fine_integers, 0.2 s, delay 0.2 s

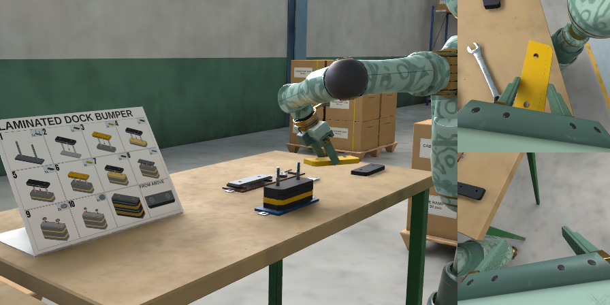R 408 -482 147, 44 37 -82, 64 -77 0, 110. L 338 316 114, -15 -53 -83, -96 29 -1, 54. Base. Camera -619 1566 403, 73 -66 -17, -67 -74 0
40773,-48190,14679,-26457,-9593,-8290,11000,33814,31559,11381,15671,-21175,4810,5418,0,0,0

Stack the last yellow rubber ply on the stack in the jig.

40781,-48192,14677,-26465,-9596,-8285,11000,34265,40913,14874,18265,-19439,5568,4766,-17,-19,1
